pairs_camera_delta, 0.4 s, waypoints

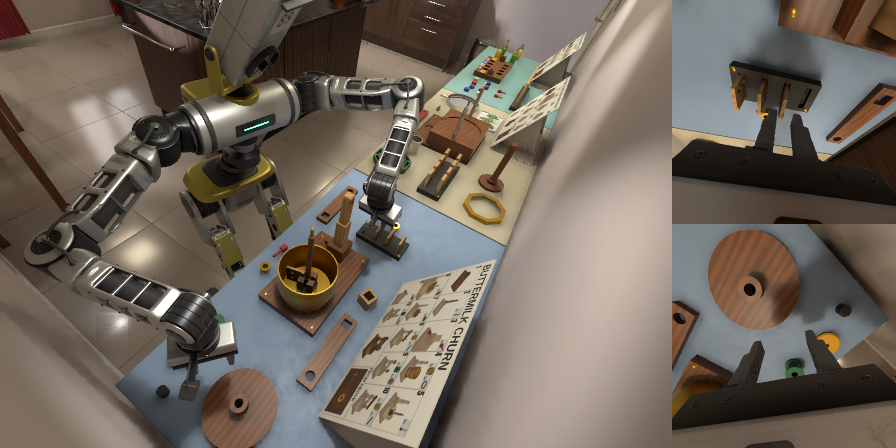R -249 281 652, -12 66 75, -95 16 -29, 58. L 130 -5 964, 10 39 91, -82 -49 30, 20. Base. Camera 1581, 12 -66 -74

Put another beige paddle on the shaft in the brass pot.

R: position x=+0 y=+0 z=+0 | L: position x=+6 y=+20 z=+46 rotation rx=+0.0 ry=-0.3 rz=-0.4 grip=+1 | base forward=+0 left=+0 turn_left=+0.0
